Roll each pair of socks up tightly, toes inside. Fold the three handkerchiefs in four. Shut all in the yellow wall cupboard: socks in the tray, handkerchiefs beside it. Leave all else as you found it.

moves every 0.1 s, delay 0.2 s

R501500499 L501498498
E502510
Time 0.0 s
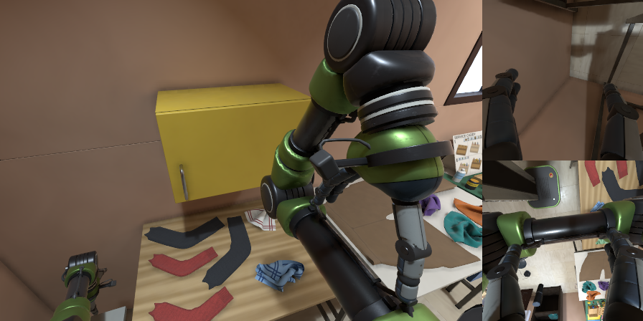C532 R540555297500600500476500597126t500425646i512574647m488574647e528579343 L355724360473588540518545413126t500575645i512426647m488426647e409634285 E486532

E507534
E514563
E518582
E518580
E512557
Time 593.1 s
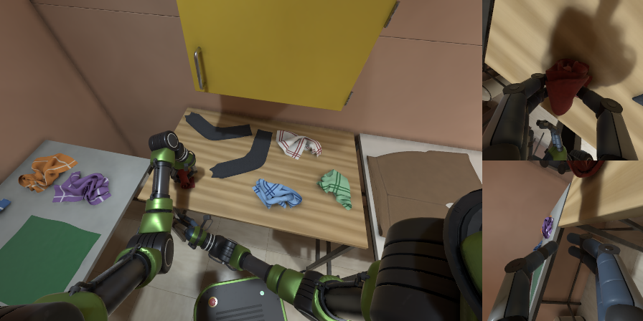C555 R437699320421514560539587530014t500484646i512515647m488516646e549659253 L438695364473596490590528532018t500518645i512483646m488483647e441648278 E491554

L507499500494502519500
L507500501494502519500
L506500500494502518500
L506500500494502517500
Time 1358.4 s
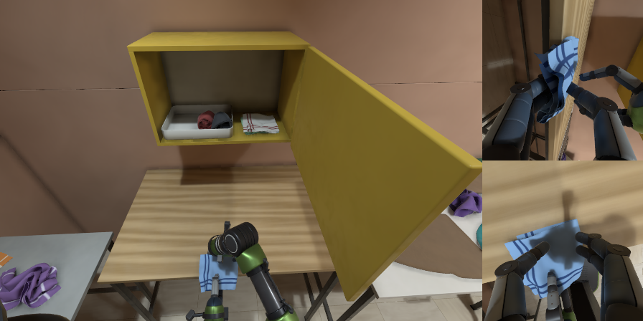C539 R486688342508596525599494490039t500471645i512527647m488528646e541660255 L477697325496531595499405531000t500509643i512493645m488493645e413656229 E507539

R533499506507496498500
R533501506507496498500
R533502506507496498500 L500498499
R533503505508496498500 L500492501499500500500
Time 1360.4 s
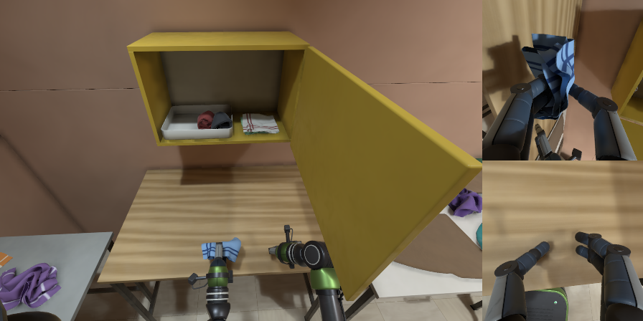C539 R541690350508581558599487505039t500471645i512527647m488528646e554664235 L481668339496538592499408538000t500509643i512493645m488493645e419657224 E507539

R526500499 L516473522498500500500
R525500498502499500500 L516473522
R522499499 L516474521
R515500499 L511481514499500499500
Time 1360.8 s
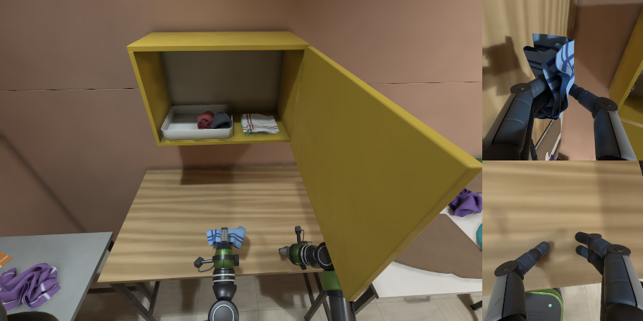C539 R550690350508580560599486506039t500471645i512527647m488528646e554664234 L485660346496540592499408540000t500509643i512493645m488493645e426660229 E507539

R508500499 L506489507
hold
hold
hold
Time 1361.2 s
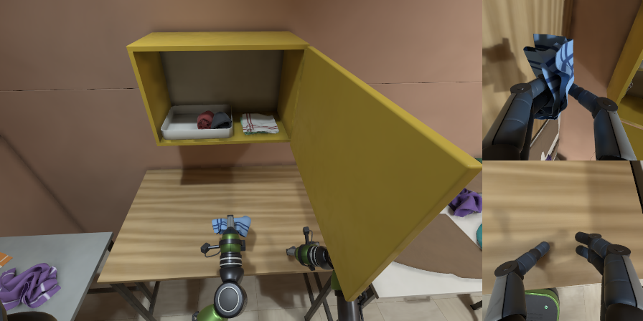C539 R561689347507579561599487506039t500471645i512527647m488528646e559662232 L495651350496541591499409541000t500509643i512493645m488493645e437661232 E507539

hold
hold
R499499499
L499500499
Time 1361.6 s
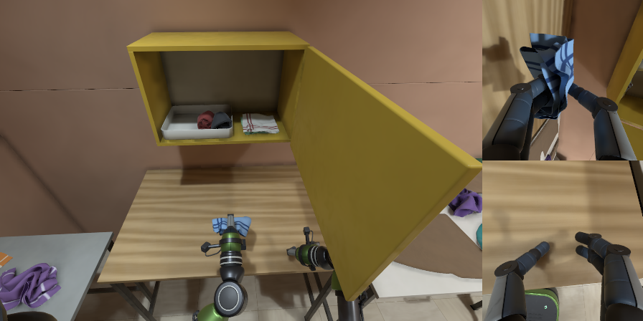C539 R556690350507579561599486506039t500471645i512527647m488528646e554664234 L489653352496541591498409541000t500509643i512493645m488493645e432662234 E507539

hold
R499499500
hold
hold
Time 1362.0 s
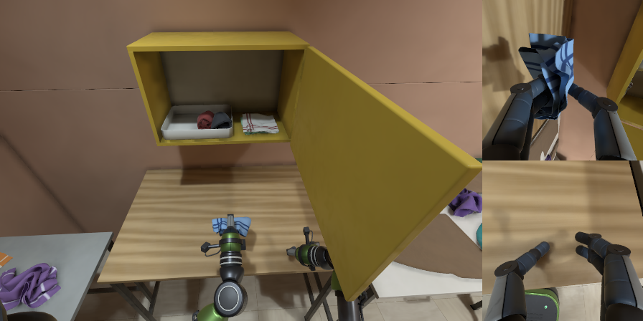C539 R555690350507579561599486506039t500471645i512527647m488528646e554664234 L489653352496541591498409541000t500509643i512493645m488493645e432662234 E507539

hold
hold
hold
L503492504
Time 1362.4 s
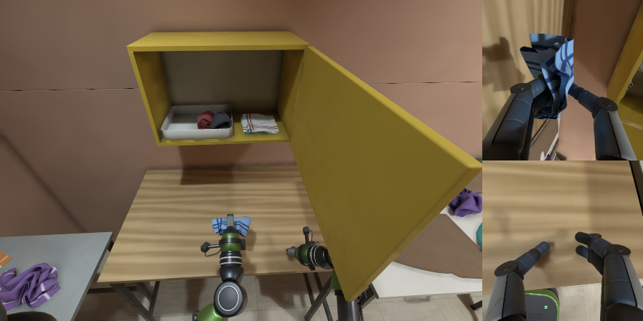C539 R555690350507579561599486506039t500471645i512527647m488528646e554664235 L489653352496542591498409541000t500509643i512493645m488493645e432662234 E507539

L507484508
L510477512
L512475513
L512473514
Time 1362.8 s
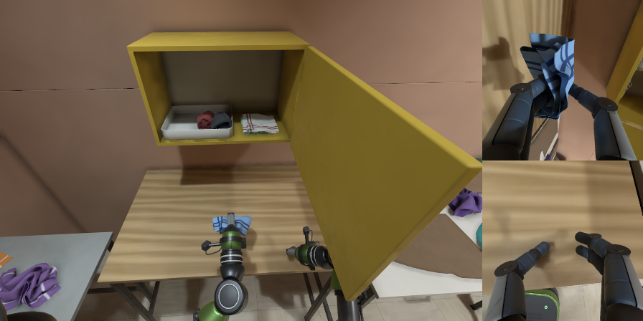C539 R555690350507579561599486506039t500471645i512527647m488528646e554664235 L490651353496541591498409541000t500509643i512493645m488493645e433663235 E507539

L512472514
L511471515
L511470515
L512469515
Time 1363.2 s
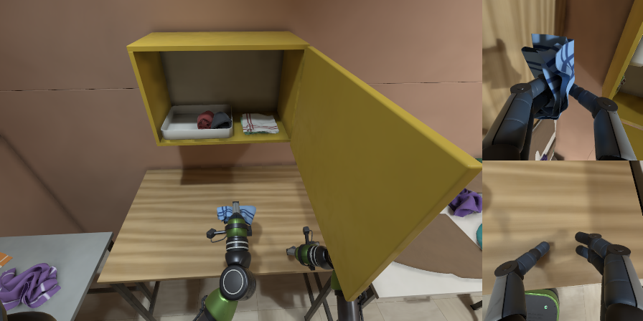C539 R555690350507579561599486506039t500471645i512527647m488528646e554664235 L494643358496542591498409541000t500509643i512493645m488493645e440664242 E507539

L512468515499500500500
L512467516
L512466516
L512465516
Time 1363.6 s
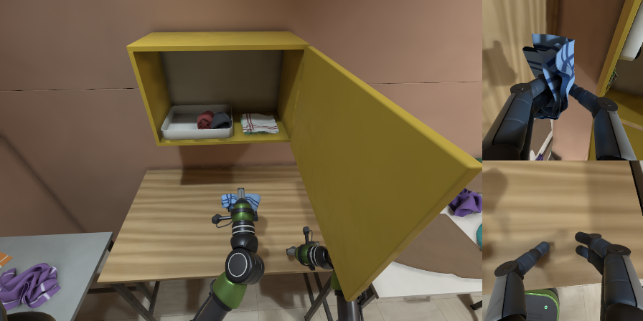C539 R555690350507579561599486506039t500471645i512527647m488528646e554664234 L498633363496542591498409542000t500509643i512493645m488493645e447664249 E507539

L511465516
L511464516
L511463516
L511461516
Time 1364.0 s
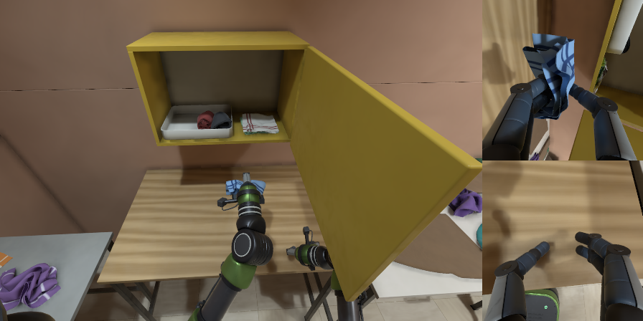C539 R561689347507579561599486506039t500471645i512527647m488528646e559662232 L507620367496543590498409543000t500509643i512493645m488493645e461661257 E507539

L510460515
L509458514
L509456513
L508456513
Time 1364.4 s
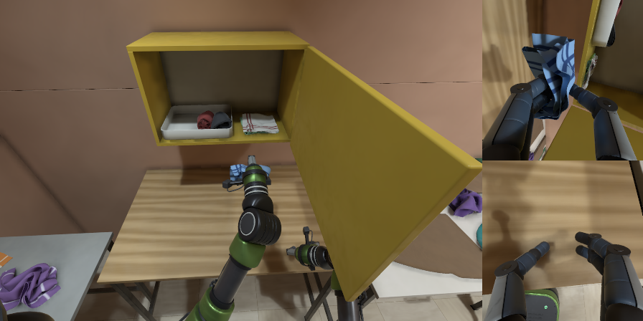C539 R561689347507579561599486506039t500471645i512527647m488528646e559662232 L511608373496543590498410543000t500509643i512493645m488493645e470657267 E507539

L508456514
L508458515
L508460516
L508464518
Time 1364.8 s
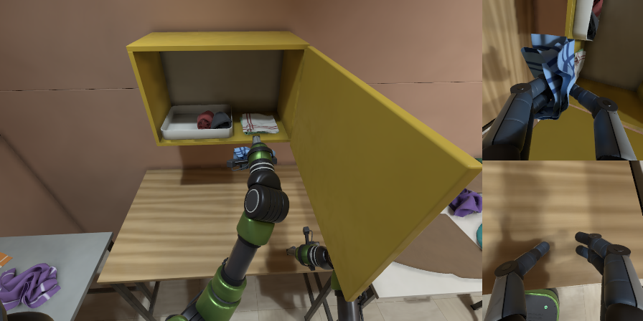C539 R560689347507579561599486506039t500471645i512527647m488528646e559662232 L514594377496543590498410543000t500509643i512493645m488493645e479651277 E507539

L508467522
L509471527
L509474532
L509477536
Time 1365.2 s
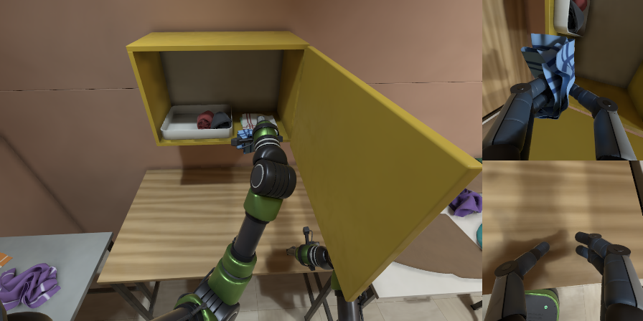C539 R556692354507579561599486506039t500471645i512527647m488528646e555665238 L512585390495543590498410543000t500509643i512493645m488493645e482646293 E507539

L507480539
L505484540
L502488540
L501490540
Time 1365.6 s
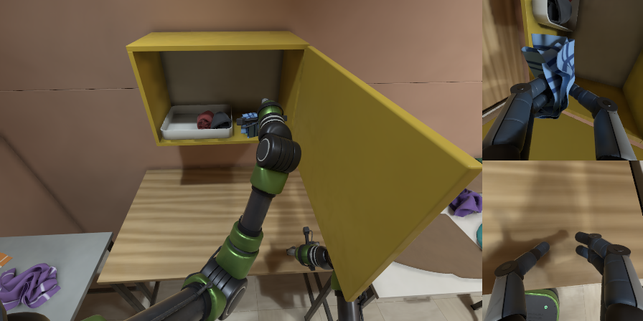C539 R556692354507579561599486506039t500471645i512527647m488528646e555665238 L516577402495543590498410543000t500509643i512493645m488493645e486638302 E507539

L499492540
L499493540
L499494540
L499496539
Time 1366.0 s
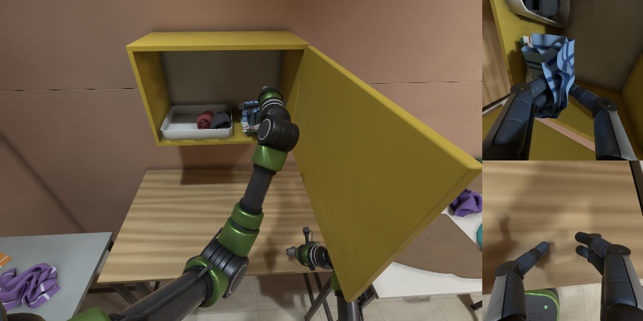C539 R556691353507579561599486506039t500471645i512527647m488528646e555665238 L517573415495543590498410543000t500509643i512493645m488493645e487630310 E507539

L499497539500501500500
L498499538
L498499537
L497500536
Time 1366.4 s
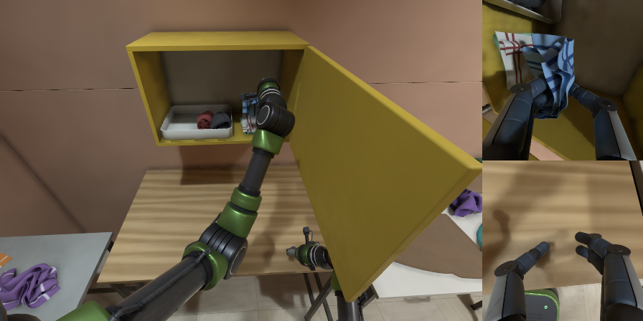C539 R556692353507579561599486506039t500471645i512527647m488528646e555665238 L517572429496543590498410543000t500509643i512493645m488493645e486623317 E507539

L497500535499500500500
L497500534
L497500532
L498502530499501499500
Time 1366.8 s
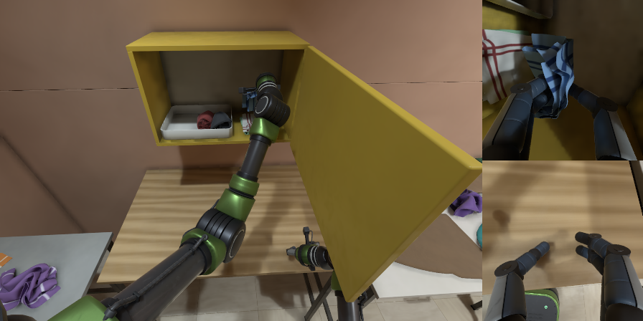C539 R556691353507579561599486506039t500471645i512527647m488528646e555665238 L516573442496543590499410543000t500509643i512493645m488493645e485616322 E507539

L497504528
L497508526498500499500
L498511523497500500500
L498509516
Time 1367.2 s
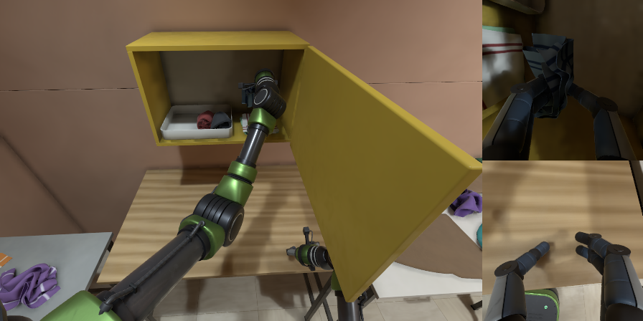C539 R556691353507579561599486506039t500471645i512527647m488528646e555665238 L516573452496545589498411545000t500509643i512493645m488493645e484607327 E507539

hold
hold
hold
L499499498
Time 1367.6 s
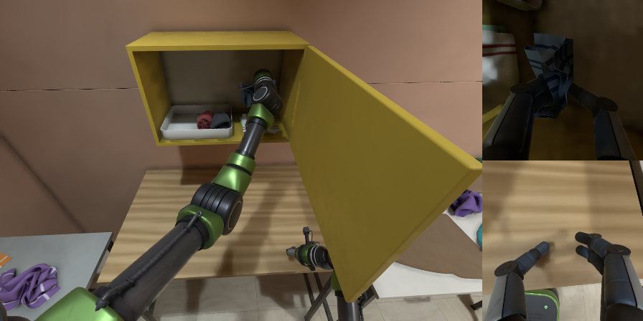C539 R556692353507579561599486506039t500471645i512527647m488528646e555665238 L515577459496547588498412547000t500509643i512493645m488493645e484602330 E507539

hold
hold
hold
hold
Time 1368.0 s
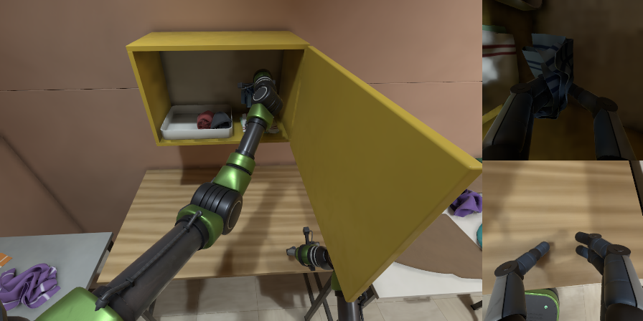C539 R556691353507579561599486506039t500471645i512527647m488528646e555665238 L515577459496547588498412547000t500509643i512493645m488493645e484602330 E507539

L499502498498500500500
L499505497496500500500
L499508496495500500500
L499509495494500499500
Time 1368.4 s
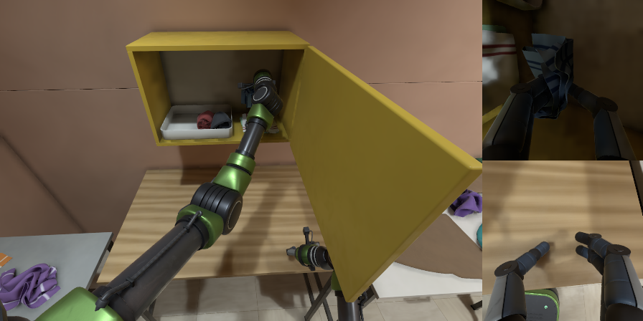C539 R556691353507579561599486506039t500471645i512527647m488528646e555665238 L515577459496547588498412547000t500509643i512493645m488493645e484602330 E507539

L499510494494500499500
L499510494493500500500
L499510493493500500500
L499509493492500500500
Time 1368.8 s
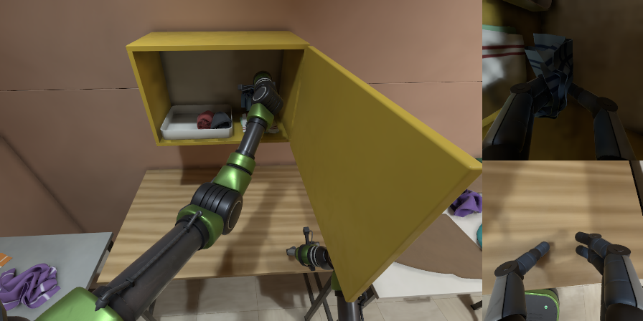C539 R556691353507579561599486506039t500471645i512527647m488528646e555665238 L515580458496553585498415553000t500509643i512493645m488493645e484602330 E507539

L499509492492500499500
L499508492492500499500
L499508491492500499500
L499508491492500500500
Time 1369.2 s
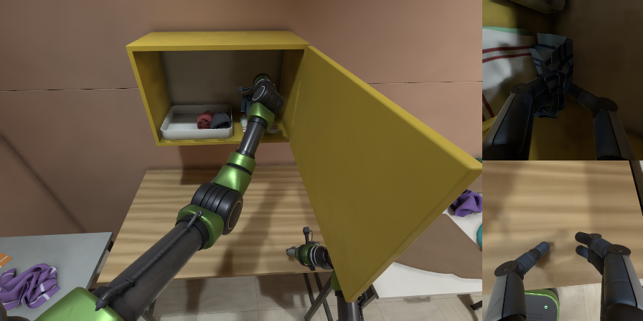C539 R556691353507579561599486506039t500471645i512527647m488528646e555665238 L515584456496560580498420560000t500509643i512493645m488493645e484602330 E507539

L499510490491500500500
L500510489491500500500
L500511489491500500500
L500512488492500499500
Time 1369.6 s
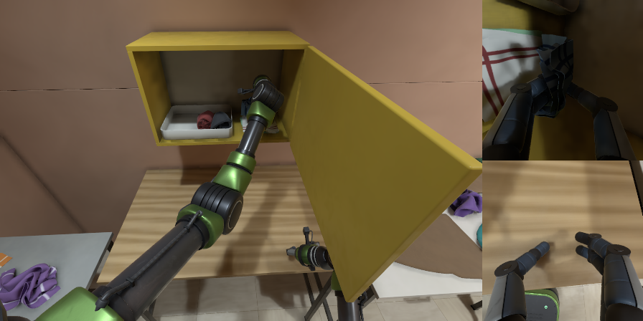C539 R556691353507579561599486506039t500471645i512527647m488528646e555665238 L515588453497567574497426567000t500509643i512493645m488493645e484601330 E507539

L499513488492500499500
L499513488492500499500
L499512490491500500500m500504498
L499511490491500500500
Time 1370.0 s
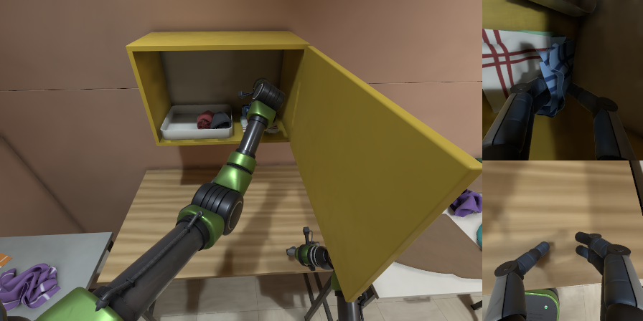C539 R556691353507579561599486506039t500471645i512527647m488528646e555665238 L516592450497574567497433574000t500509643i512493645m488493645e484602330 E507539

L499509491492500500500
L499508492492500500500
L499506492493500500500
L499506492493500499500
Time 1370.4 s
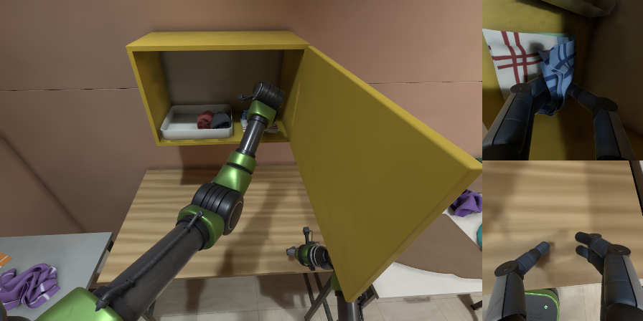C539 R556691353507579561599486506039t500471645i512527647m488528646e555665238 L516596447497580560497440580000t500509643i512492645m488494645e484602330 E507539

L499506492493500499500
L499506492493499500500
L500505492493500500500
L500505492494500500500
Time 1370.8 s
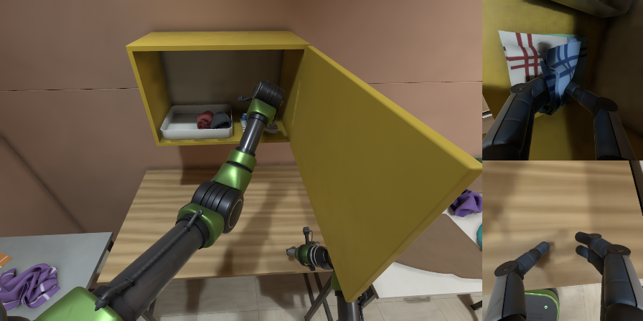C539 R556691353507579561599486506039t500471645i512527647m488528646e555665238 L516599444498585553497447585000t500509643i512492645m488494645e484600330 E507539

L499503494
hold
L499500497
hold
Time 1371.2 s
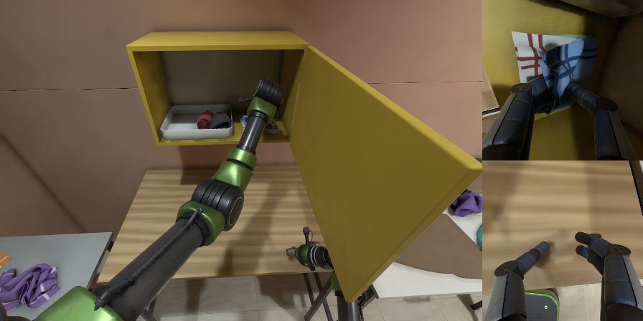C539 R556691353507579561599486506039t500471645i512527647m488528646e555665238 L516601442497588547497453588000t500509643i512492645m488494645e484599331 E507539

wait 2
L499499499
hold
L499498498
L499498497
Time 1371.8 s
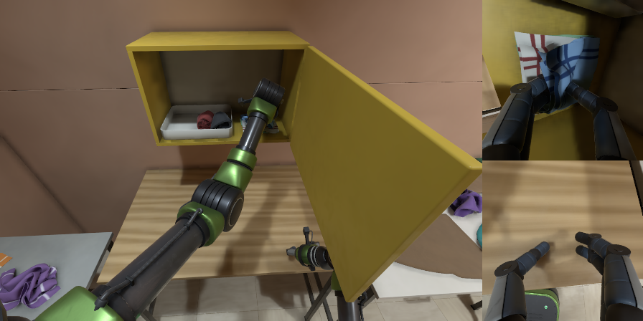C539 R556691353507579561599486506039t500471645i512527647m488528646e555665238 L516601442497588547497453588000t500509643i512492645m488494645e484599331 E507539

L499497498t500498500i500502500m500501500
L499496500t500504501i500496500m500494501
L499495500t500509502i500491501m500489502
Lt500508502m500491501
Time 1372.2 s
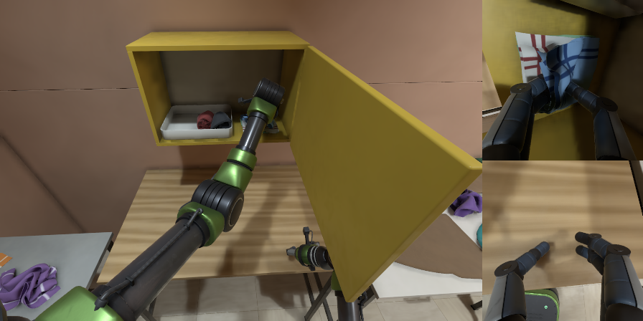C539 R556691353507579561599486506039t500471645i512527647m488528646e555665238 L516601442497588547497453588000t500509643i512492645m488493645e484599330 E507539

L499497498t500509502i500490501m500491501
L499497497t500505501i500494501
L499497497t500506500i500494500m500494500
L499497496t500504500i500496500m500496500
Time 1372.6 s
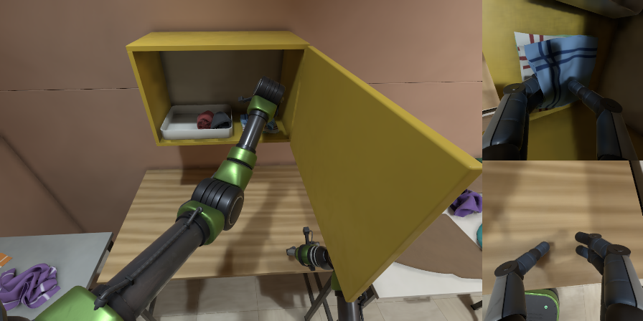C539 R556691353507579561599486506039t500471645i512527647m488528646e555665238 L516600442497588547497453588019t500519645i512482646m488483646e484598331 E507539

L499497496t500506500i500495500m500494500
L499497496t500504500i500496500
L499497496t500505500i500495500m500495500
L499497496i500496500m500496500
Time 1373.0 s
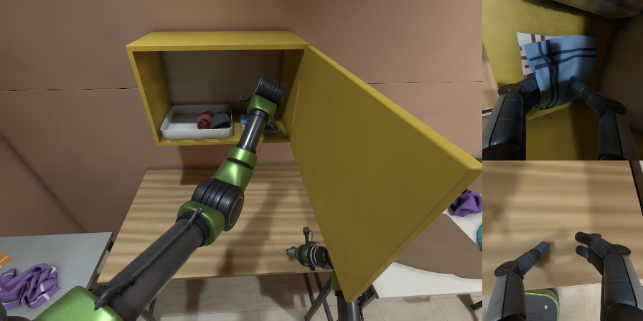C539 R556691353507579561599486506039t500471645i512527647m488528646e555665238 L516599441497588547497453588031t500525645i512477647m488477646e485599331 E507539

L499497495t500505500i500495500m500495500
L499497495i500496500
L499498495t500505500i500495500m500495500
L499497495i500496500
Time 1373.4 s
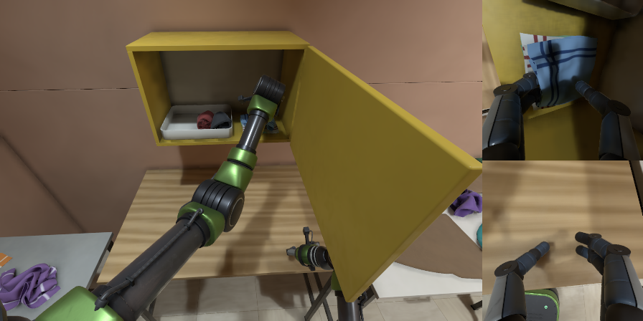C539 R556691353507579561599486506039t500471645i512527647m488528646e555665238 L516598440497588547497453588042t500530646i512472647m488471647e485599330 E507539

L500497495t500505500i500495500m500495500
L500497494
L500497494t500505500i500494500m500494500
L499497494i500496500m500496500
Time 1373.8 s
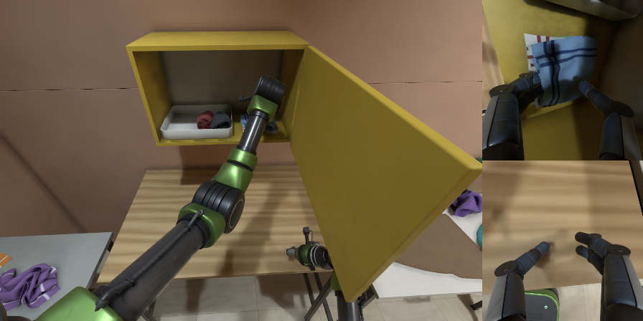C539 R556691353507579561599486506039t500471645i512527647m488528646e555665238 L516598439497588547497453588051t500535645i512467647m488467647e485600330 E507539

L499497494t500505500i500494500m500494500
L499497494i500496500m500496500
L499498493t500506500i500495500m500495500
L499497493t500504500
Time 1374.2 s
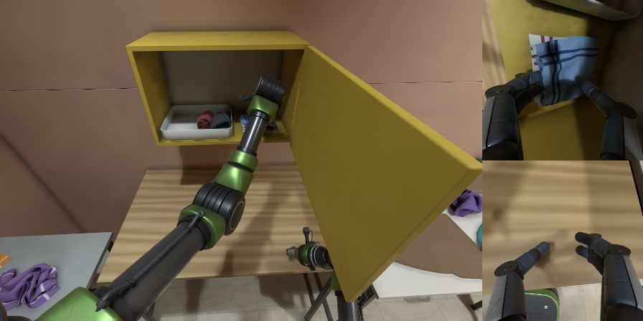C539 R556691353507579561599486506039t500471645i512527647m488528646e555665238 L516597437498588547497453588062t500540645i512461647m488461647e485601330 E507539

L499497493t500505500i500495500m500495500
L499497493t500504500i500496500
hold
hold
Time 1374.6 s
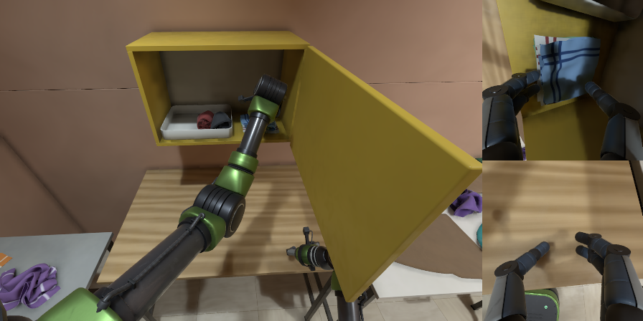C539 R556691353507579561599486506039t500471645i512527647m488528646e555665238 L516596435498588547497453588072t500545646i512456647m488456647e485602329 E507539

L499499498
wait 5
L498498498
hold
hold
hold
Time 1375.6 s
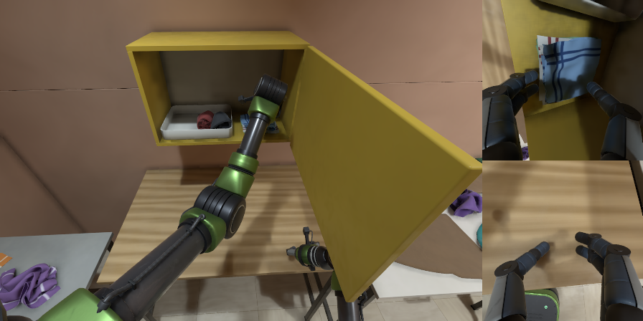C539 R556691353507579561599486506039t500471645i512527647m488528646e555665238 L516596435497588547497453588076t500547646i512455647m488455647e485603329 E507539

L500499492501500500500
L500498484502500500500
L500497477503500500500
L499496473504500500500
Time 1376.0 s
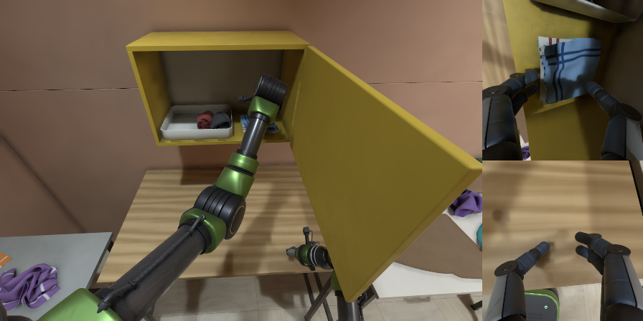C539 R556691353507579561599486506039t500471645i512527647m488528646e555665238 L516596433497588547497453588076t500547646i512455647m488455647e485603328 E507539

L498496471505500500500
L497496470506500500500
L495496469507500500500
L493495469508499500500
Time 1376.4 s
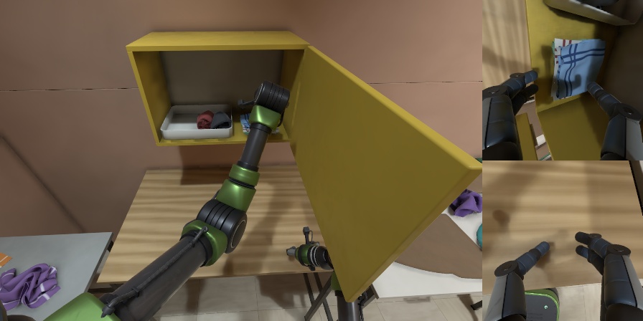C539 R556691353507579561599486506039t500471645i512527647m488528646e555665238 L516595425498586551497449586076t500547646i512455647m488455647e486611325 E507539

L491495470508500501500
L488495471509500501500
L483495472509500501500
L478495473510500500500
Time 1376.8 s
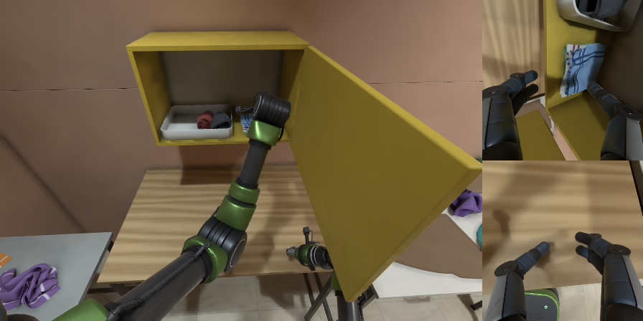C539 R556691353507579561599486506039t500471645i512527647m488528646e555665238 L514593416497581559497441581076t500547646i512455647m488455647e486621318 E507539

L473495475510500500500
L470495477511500501500
L468496479511499501500
L469496481510499501500
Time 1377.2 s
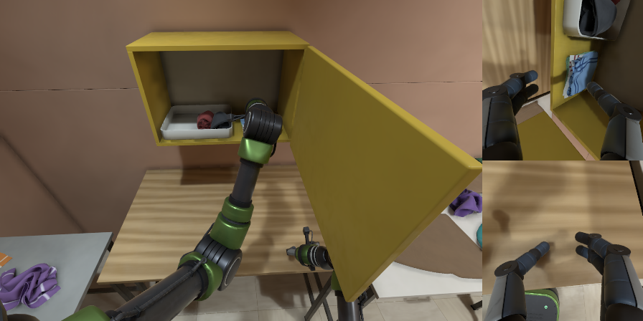C539 R556691353507579561599486506039t500471645i512527647m488528646e555665238 L507592407497573568497432573076t500547646i512455647m488455647e483630312 E507539

L477497486
L487498492504500500500
hold
hold
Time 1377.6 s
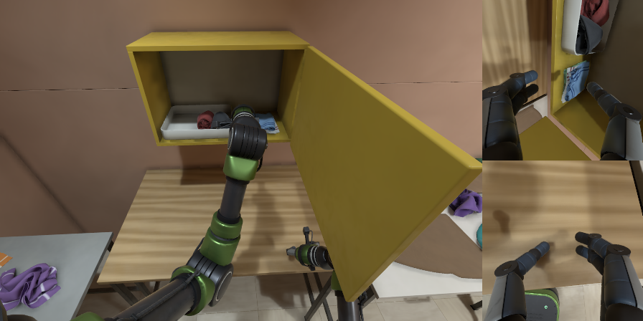C539 R556691354507579561599486506039t500471645i512527647m488528646e555665238 L498591402496566575497425566076t500547646i512455647m488455647e478639307 E507539

hold
L490498495502500500500
L481498492505500500500
L472497489507500500500
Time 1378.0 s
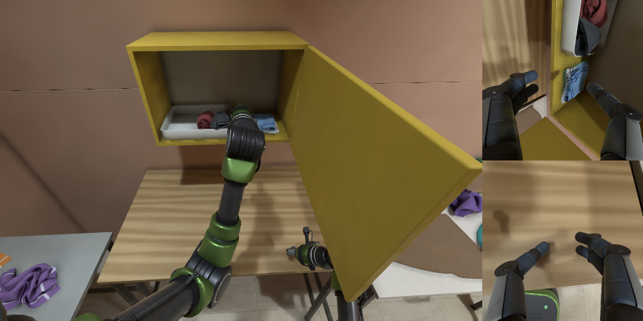C539 R556692354507579561599486506039t500471645i512527647m488528646e555665238 L498591402496565576497424565076t500547646i512455647m488455647e477639306 E507539

L470497488508500500500
L469497489508500501500
L469498490508500501500
L470498491507500501500
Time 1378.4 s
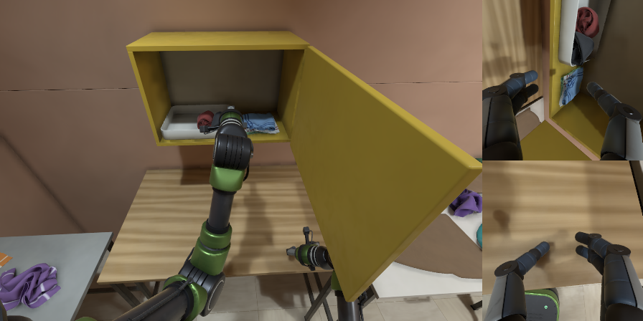C539 R556691354507579561599486506039t500471645i512527647m488528646e555665238 L489590399496559580497420559076t500547646i512455647m488455647e473644304 E507539

L470498492507500500500
L471498493506500500500
L471499494506500500500
L473499496506500500500
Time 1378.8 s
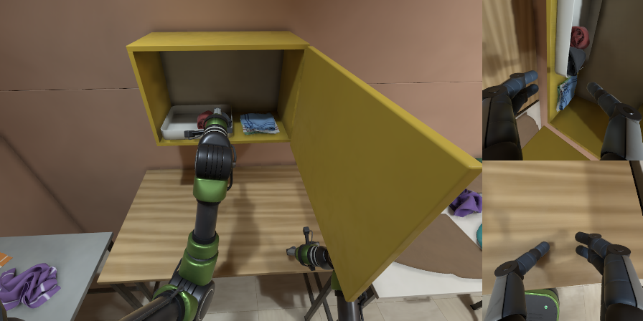C539 R556691354507579561599486506039t500471645i512527647m488528646e555665238 L480589397496552585498415552076t500547646i512455647m488455647e466648299 E507539

L475500497506500500500
L482499498
hold
hold
